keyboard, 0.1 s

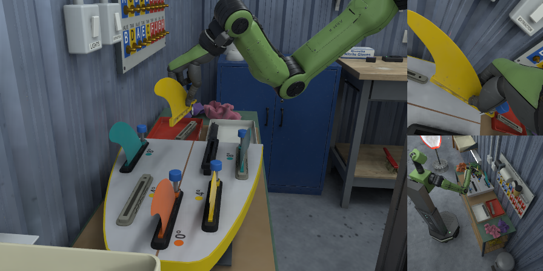R -42 234 822, 0 100 4, -96 -1 29, 0, tips 16 39 123, 24 54 126, 6 52 125, -10 43 56. Base. Camera 485, 0 36 93, 100 -1 0

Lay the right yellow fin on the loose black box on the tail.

B 0 0 -0.3
